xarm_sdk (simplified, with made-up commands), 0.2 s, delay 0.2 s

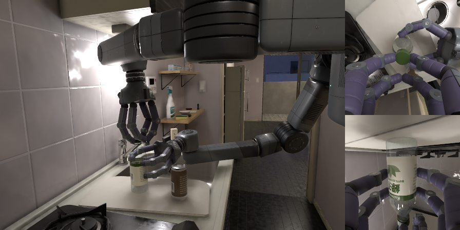R 696 69 93, 40 91 -13, -92 40 0, 50, tips 22 -34 175, 22 34 175, -22 34 175, -22 -34 175. L 678 82 194, -8 4 -100, -40 -92 0, 22, tips 22 21 176, 22 -21 175, -22 -8 170, -22 7 171. Camera 352 718 376, 32 -93 -15, -95 -32 -3
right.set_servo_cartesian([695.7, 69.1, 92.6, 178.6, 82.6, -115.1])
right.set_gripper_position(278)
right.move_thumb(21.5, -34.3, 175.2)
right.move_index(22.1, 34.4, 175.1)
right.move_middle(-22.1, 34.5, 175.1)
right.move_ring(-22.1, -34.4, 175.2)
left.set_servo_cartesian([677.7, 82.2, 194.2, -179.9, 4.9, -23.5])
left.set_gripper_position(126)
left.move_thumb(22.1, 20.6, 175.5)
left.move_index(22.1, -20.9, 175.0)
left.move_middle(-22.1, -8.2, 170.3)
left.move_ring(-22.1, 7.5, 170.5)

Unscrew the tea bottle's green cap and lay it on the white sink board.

right.set_servo_cartesian([695.6, 69.0, 92.0, 178.3, 82.6, -115.4])
right.set_gripper_position(195)
right.move_thumb(22.1, -26.2, 173.2)
right.move_index(22.1, 22.1, 172.4)
right.move_middle(-21.1, 22.9, 172.7)
right.move_ring(-21.6, -21.1, 172.0)
left.set_servo_cartesian([677.8, 82.2, 194.9, -179.9, 4.8, -23.4])
left.set_gripper_position(41)
left.move_thumb(22.1, 4.7, 169.5)
left.move_index(22.1, -0.1, 167.1)
left.move_middle(-22.1, -0.5, 167.9)
left.move_ring(-22.1, 0.0, 167.8)
